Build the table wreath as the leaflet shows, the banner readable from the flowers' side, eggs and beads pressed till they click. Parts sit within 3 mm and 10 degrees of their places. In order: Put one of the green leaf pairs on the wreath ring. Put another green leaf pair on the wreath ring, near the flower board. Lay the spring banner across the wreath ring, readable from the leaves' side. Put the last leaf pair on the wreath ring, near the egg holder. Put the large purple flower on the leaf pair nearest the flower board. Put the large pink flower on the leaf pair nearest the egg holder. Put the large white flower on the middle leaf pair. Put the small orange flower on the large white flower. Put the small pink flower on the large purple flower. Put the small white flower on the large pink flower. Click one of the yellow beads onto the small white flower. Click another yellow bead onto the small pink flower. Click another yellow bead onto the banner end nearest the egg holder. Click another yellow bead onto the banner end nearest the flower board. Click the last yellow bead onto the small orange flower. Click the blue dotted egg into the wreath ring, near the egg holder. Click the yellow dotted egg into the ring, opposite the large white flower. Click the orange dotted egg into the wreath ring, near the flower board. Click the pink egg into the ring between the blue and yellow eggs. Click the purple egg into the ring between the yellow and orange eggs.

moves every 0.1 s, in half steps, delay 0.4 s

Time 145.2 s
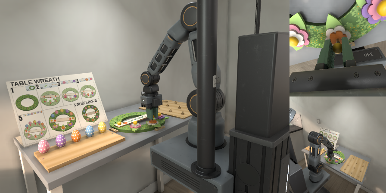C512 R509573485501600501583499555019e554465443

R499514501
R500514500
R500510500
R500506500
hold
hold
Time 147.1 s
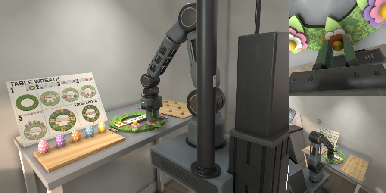C512 R509574485501600500583499555025e552465444

R500510500
R500516500
R500520500
R500520500
R500520500
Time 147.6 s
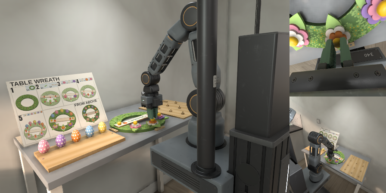C512 R509573485501600500583499555013e553465443

R500520500499500499511
hold
hold
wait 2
R500508500
hold
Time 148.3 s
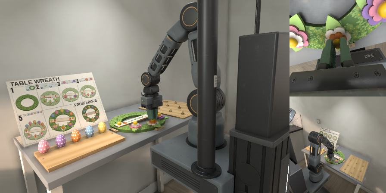C512 R509574485501600500583499555013e553465444

R500498500501500501485
hold
R500500500500500500500
R500500500
hold
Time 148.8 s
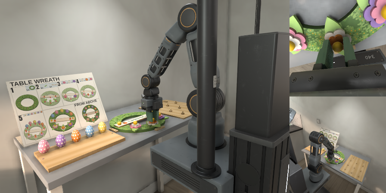C512 R509576485501600500583499555024e551465445

hold
hold
hold
R500498500
R500496500
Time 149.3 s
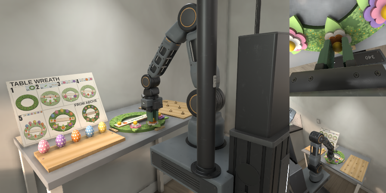C512 R509576485501600500583499555019e551465445

hold
hold
hold
R500500500500500500510
hold
R500500500
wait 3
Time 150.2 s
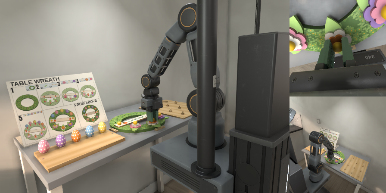C512 R509576485501600500583499555019e551465445

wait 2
R500478500
R494458497500500500520
R460458484
R423468471
R403480464
R400488461500498500500
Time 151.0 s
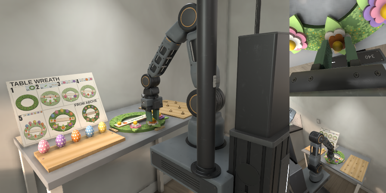C512 R509574485501600500583499555029e553465444

R400494461
R397498461
R397498461
R397498461
R400500461499498501500
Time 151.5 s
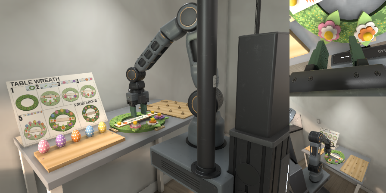C512 R490566478501600501583499556049e548465444

R397502461
R397502461
R401502462
R417502469
R438502478
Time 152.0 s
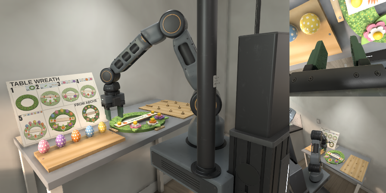C512 R462565467501600501583499556049e530471446

R466502487
hold
hold
hold
R500516500
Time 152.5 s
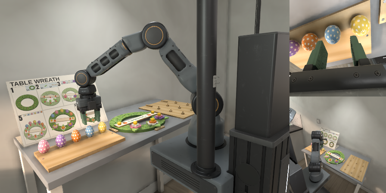C512 R439565458501600501583499556049e514480445

R500534500
R500550500
R500552500
R500542500
R501530499
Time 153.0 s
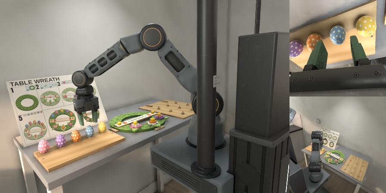C512 R438567458500600501583499556049e512481445

R503516500
R501506501
hold
R500500500500500500478
hold
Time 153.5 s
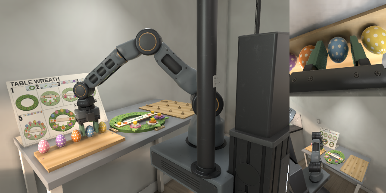C512 R438578458501600500583499556049e508484445

hold
hold
hold
hold
hold
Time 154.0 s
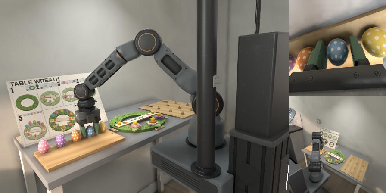C512 R438579458500600500583499556043e508485445

hold
R500478500
R500454503
R506432514
R515422531
R529432554
R538456574
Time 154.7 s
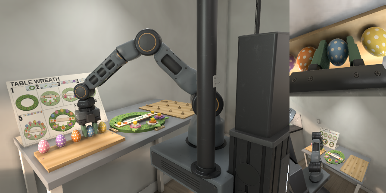C512 R438577458501600500583499556036e509484445

R544482585
R545502589501502499500
R544518588
R542530584500502500500
R541544579
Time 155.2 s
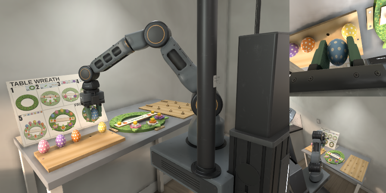C512 R443561468500600500583500556036e518477448

R538550574
R529550554
R518542533
R509524517
hold
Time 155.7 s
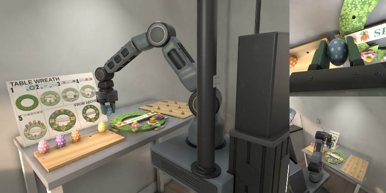C512 R455566491500600500583500555036e521478457

R500500500
hold
R500500500500502500500
hold
R500502500
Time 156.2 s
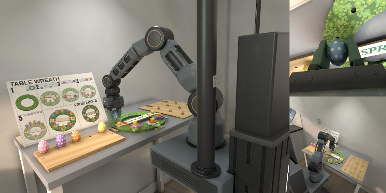C512 R459575500500600500583500555036e520480462

R500506500501498501500
R501512501
R501520501
R499526501
R500526500
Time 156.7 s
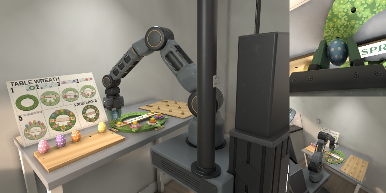C512 R459575500500600500584500555036e519480462

R500522500
R500522500
R500522500499500499500
hold
hold
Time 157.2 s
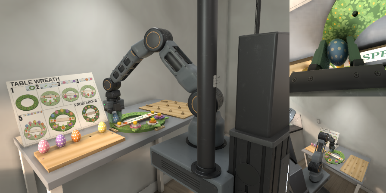C512 R459579500500600501583499555036e518481463

R500510500
R500500500
R500496500
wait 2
R500498500500500500512
R500500500
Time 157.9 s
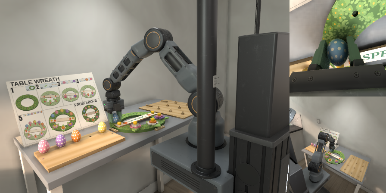C512 R459579500500600501583499555036e518482463

hold
hold
hold
R500470500
R498442496
R495434476500504500500
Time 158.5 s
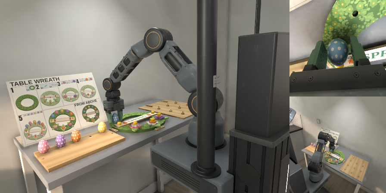C512 R459579500500600501583499555048e518481463

R486444454499508499500
R478464430499510499500
R472486413500512500500
R469502405500512500500
R470504409499512499500
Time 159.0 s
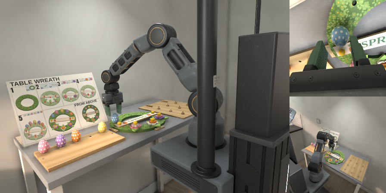C512 R459568497500600501584499553048e522478460

R476504426499510499500
R483504445499508501500
R491502472
hold
R500500500
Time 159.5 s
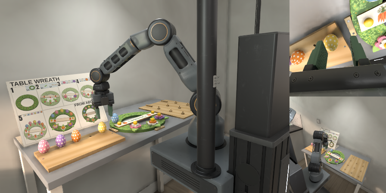C512 R451565474501600501590499544048e521476450

hold
R500504500
R500518500
R500534500
R500546500
R500552500
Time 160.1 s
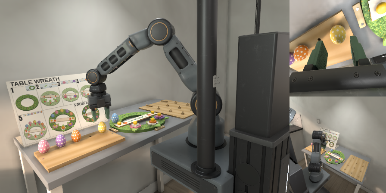C512 R449565468500600501591500542048e520476448

R500544500
R500532500
R501514501
R501504501
hold
